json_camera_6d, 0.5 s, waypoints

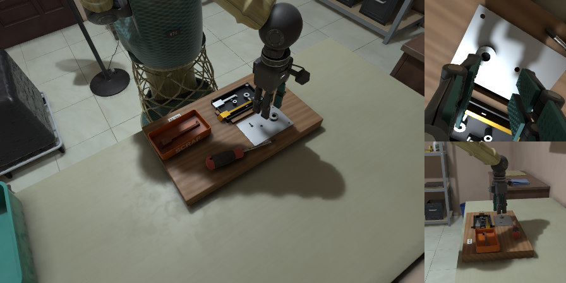R 152 -101 718, 6 57 82, -70 61 -37, 42. Base. Camera 640, -6 -57 -82
{"arm": {"position": [0.152, -0.101, 0.718], "rotation": [0.707, 0.556, -0.437, -0.705, 0.608, -0.366], "gripper": 0.042}, "base": [0.000, 0.000, 0.000]}

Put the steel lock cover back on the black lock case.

{"arm": {"position": [0.176, -0.102, 0.718], "rotation": [0.533, 0.673, -0.513, -0.844, 0.470, -0.260], "gripper": 0.042}, "base": [0.000, 0.000, 0.000]}
